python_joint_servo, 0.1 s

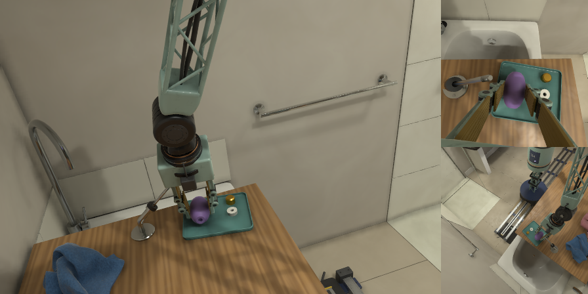R joints -38 61 91 -47 20 91, 806 505 46, 33 -6 -94, -16 -99 1, 52. Torso joints 239. Base. Camera 46 563 638, 86 -16 -48, -26 -96 -14
arm.servo_j([-0.670, 1.067, 1.596, -0.820, 0.357, 1.587])
arm.gripper.move(0.052)
torso.move(0.239)
base.move(0.000, 0.000, 0.000)

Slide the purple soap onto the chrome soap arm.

arm.servo_j([-0.659, 1.043, 1.594, -0.672, 0.373, 1.312])
arm.gripper.move(0.045)
